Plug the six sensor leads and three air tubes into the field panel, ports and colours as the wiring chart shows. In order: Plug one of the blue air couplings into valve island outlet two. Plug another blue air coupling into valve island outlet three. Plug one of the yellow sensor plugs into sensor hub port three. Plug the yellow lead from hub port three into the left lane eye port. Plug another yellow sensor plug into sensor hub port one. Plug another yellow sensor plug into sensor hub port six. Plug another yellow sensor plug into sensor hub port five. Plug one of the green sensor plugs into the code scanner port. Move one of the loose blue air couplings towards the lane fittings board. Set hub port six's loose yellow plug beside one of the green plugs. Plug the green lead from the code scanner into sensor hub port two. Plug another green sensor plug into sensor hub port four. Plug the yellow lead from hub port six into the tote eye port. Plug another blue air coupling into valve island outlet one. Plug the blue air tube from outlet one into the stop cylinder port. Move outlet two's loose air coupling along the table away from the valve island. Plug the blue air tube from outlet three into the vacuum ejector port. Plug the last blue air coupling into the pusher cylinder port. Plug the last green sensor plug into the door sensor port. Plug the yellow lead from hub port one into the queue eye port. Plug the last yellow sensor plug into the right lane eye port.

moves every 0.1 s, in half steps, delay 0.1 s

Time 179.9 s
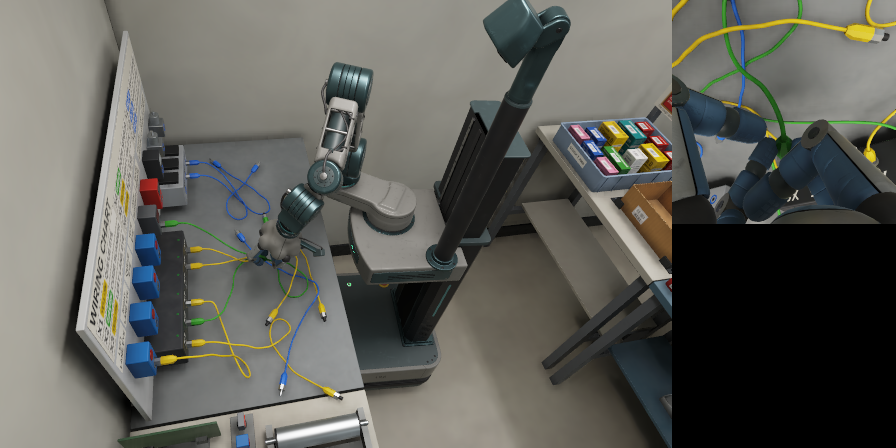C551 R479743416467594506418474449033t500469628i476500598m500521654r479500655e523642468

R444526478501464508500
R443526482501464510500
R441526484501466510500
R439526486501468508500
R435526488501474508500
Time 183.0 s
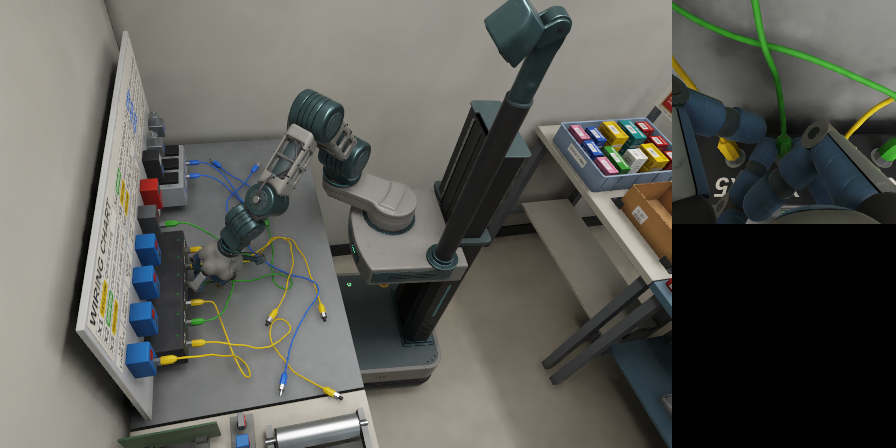C551 R441756406456589491452469418033t500469628i476500598m500520654r480500655e505652453

R484500497
R484500497
hold
R492500499
R498498500
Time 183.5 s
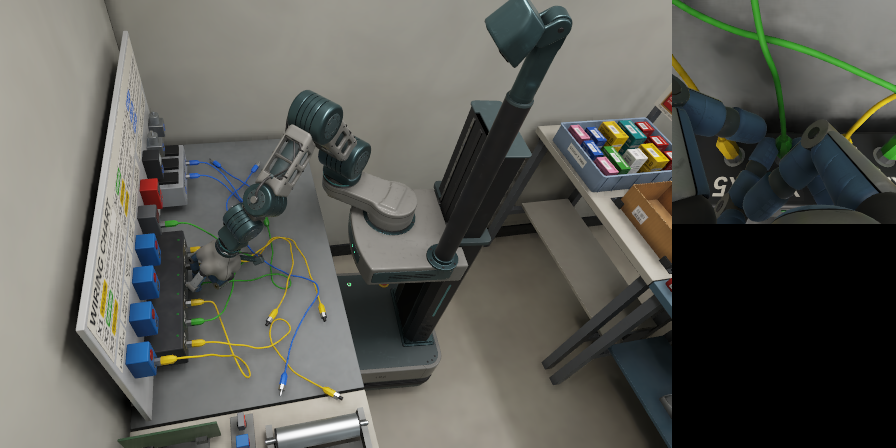C551 R440756405456589491452469418032t500469628i476500598m500520654r480500654e504652452

R498498500
hold
hold
Rm500505499r495500499
hold
Rm500505499r495500499
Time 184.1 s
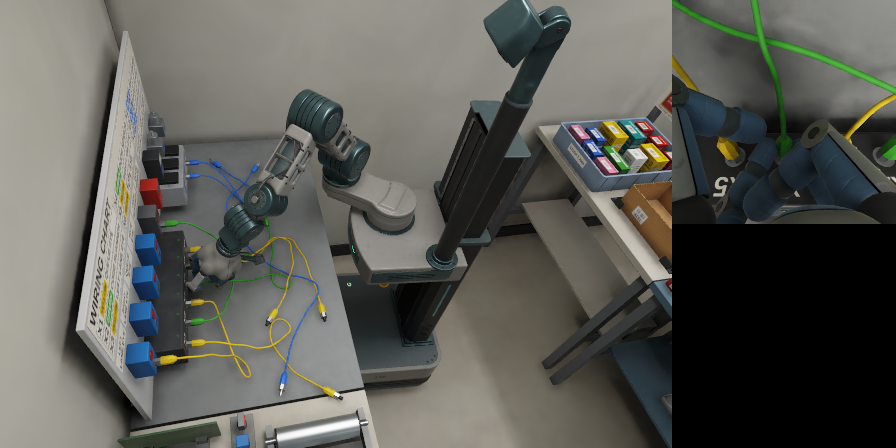C551 R440756405456589491452468418035t500469628i476500598m500523654r477500654e505652453

Rm500505499r495500499
Rm500507501r493500501
Rm500505503r495500503
Rm500500502r499500502
Rm500499502r501500502
Rm500500502r500500502
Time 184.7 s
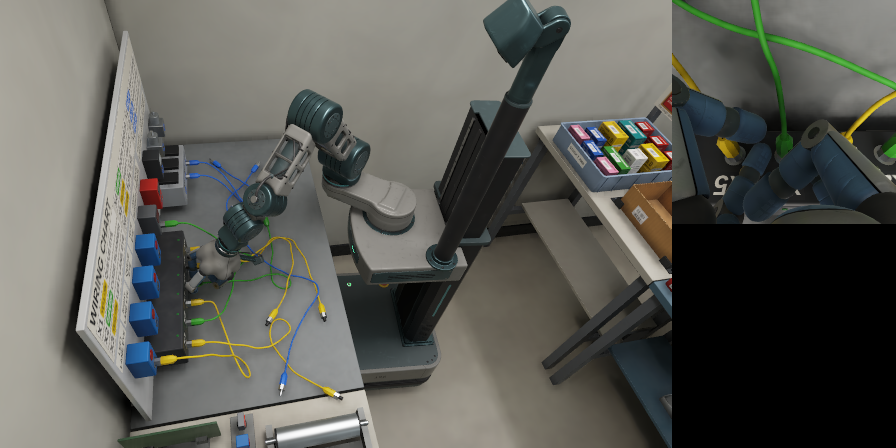C551 R439755405456589491452468418042t500469628i476500598m500530655r470500656e505652453

Rm500501502
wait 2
R520490505500498500500
R543478509502494500500
R559470512502488498500
R565472514502482496500
